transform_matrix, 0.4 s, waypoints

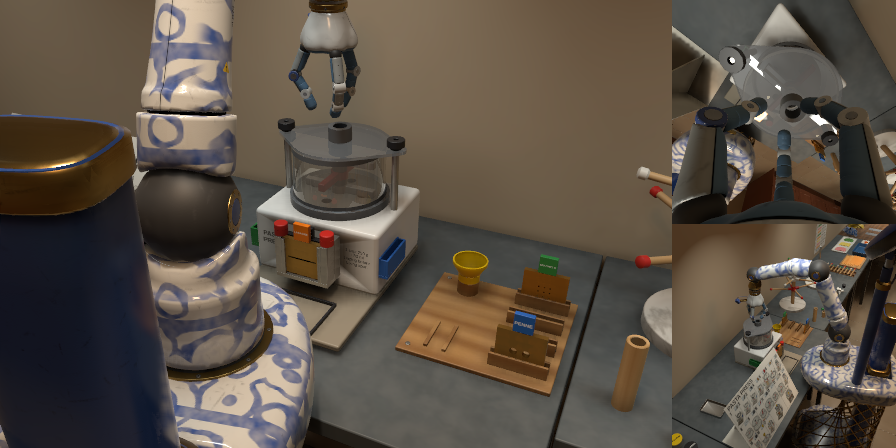R 507 -46 304, 0 0 -100, -2 -100 0, 44, tips 0 -30 147, 26 15 146, -26 15 147. Base. Camera -509 -299 654, 85 21 -48, 23 -97 -2
matrix: 1.000 -0.023 0.000 0.507 -0.023 -1.000 0.005 -0.046 0.000 -0.005 -1.000 0.304; gripper: 0.044; thumb: 0.000 -0.030 0.147; index: 0.026 0.015 0.146; middle: -0.026 0.015 0.147
base: 0.000 0.000 0.000

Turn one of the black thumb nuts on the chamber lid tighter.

matrix: 0.961 0.277 -0.003 0.478 0.277 -0.961 0.002 -0.161 -0.003 -0.003 -1.000 0.290; index: 0.027 0.015 0.146; middle: -0.026 0.016 0.147
